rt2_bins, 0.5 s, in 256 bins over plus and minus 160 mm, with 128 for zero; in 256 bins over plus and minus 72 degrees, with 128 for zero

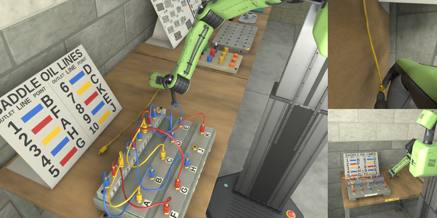R 5 -590 28, -78 -19 -60, 21 -98 4, 3, tips 19 31 108, 19 55 108, 6 44 69, -10 40 62. Base. Camera 851 -136 706, -67 -35 -65, -48 88 3

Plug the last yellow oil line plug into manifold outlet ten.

0 59 60 138 140 144 150 255 127 122 131 126 133 133 128 128 124 128 129 125 128 128 128
